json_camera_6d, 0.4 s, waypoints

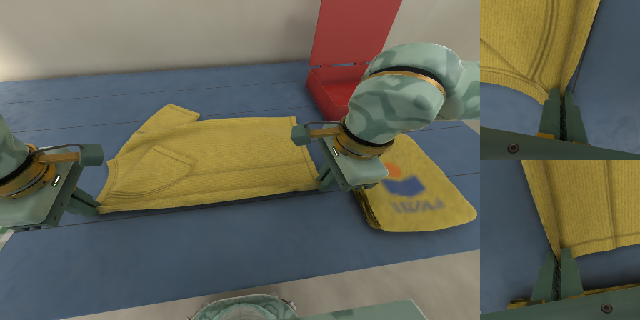R 174 46 362, 0 58 81, -13 -80 58, 5. L -283 92 331, -1 57 82, 13 81 -57, 3. Base. Head -7 54. Camera 351, 0 -58 -81
{"right": {"position": [0.174, 0.046, 0.362], "rotation": [-0.992, 0.106, -0.075, -0.130, -0.804, 0.580], "gripper": 0.005}, "left": {"position": [-0.283, 0.092, 0.331], "rotation": [0.991, -0.105, 0.081, 0.132, 0.813, -0.567], "gripper": 0.003}, "base": [0.000, 0.000, 0.000], "head": [-0.120, 0.949]}

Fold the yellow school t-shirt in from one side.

{"right": {"position": [0.174, 0.046, 0.362], "rotation": [-0.992, 0.106, -0.074, -0.129, -0.804, 0.581], "gripper": 0.022}, "left": {"position": [-0.283, 0.092, 0.331], "rotation": [0.992, -0.103, 0.079, 0.130, 0.820, -0.558], "gripper": 0.022}, "base": [0.000, 0.000, 0.000], "head": [-0.119, 0.946]}
